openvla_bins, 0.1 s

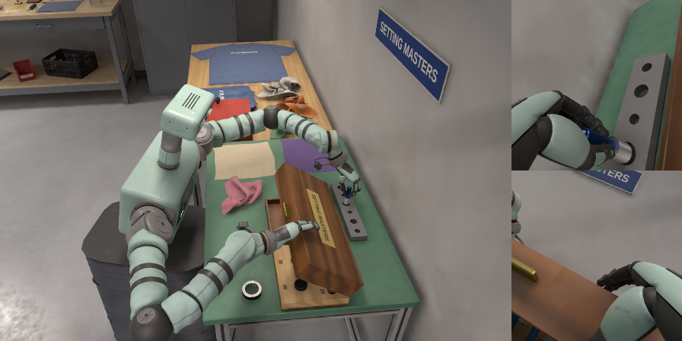R 128 181 1144, 53 28 80, 77 -56 -31, 81, tips 13 -7 103, 17 90 104, 3 90 105. L 324 79 1425, 2 80 60, -86 -29 42, 7, tips 13 -31 104, 17 -51 105, 4 -50 105. Base. Camera 1847, -2 -80 -60

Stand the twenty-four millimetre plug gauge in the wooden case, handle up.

128 128 128 128 128 128 255 128 128 128 128 128 128 128 128 128 128 118 121 128 128 128 0 128 128 128 128 128 128 128 128 128 128 128 128
